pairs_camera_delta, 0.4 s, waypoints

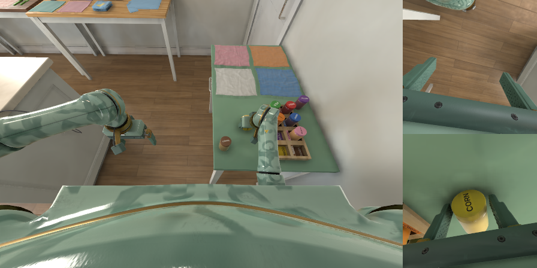R 237 -44 694, 0 8 100, -100 0 0, 63. L -242 31 516, 0 47 88, -100 0 -1, 110. Base. Head 0 62. Camera 1434, 0 -47 -88

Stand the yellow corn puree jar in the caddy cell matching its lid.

R: position x=+0 y=+2 z=-2 rotation rx=+9.6 ry=+0.1 rz=-0.1 | L: position x=+0 y=+0 z=+0
